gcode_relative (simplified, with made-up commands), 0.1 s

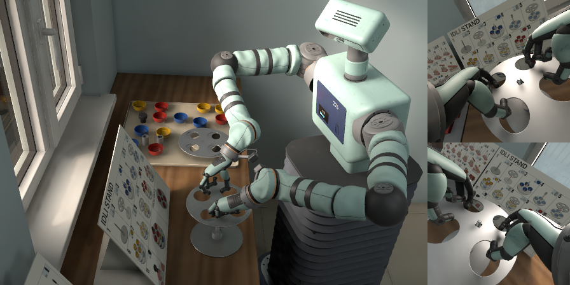R 505 104 138, 3 33 -94, 100 -2 2, 17, tips 14 18 91, 14 59 92, 5 37 53. L 506 190 138, 1 -36 -93, -100 1 -2, 18, tips 14 -18 91, 14 -58 92, 5 -38 53. Base. Camera 842 1094 1070, -25 -77 -58, -96 28 5

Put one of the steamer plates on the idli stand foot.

T1 G91 G1 X0.3 Y0.3 Z-1.7 A0.0 B0.0 C0.0 S2.4
T2 G91 G1 X0.3 Y0.2 Z-1.6 A0.0 B0.0 C0.0 S2.3
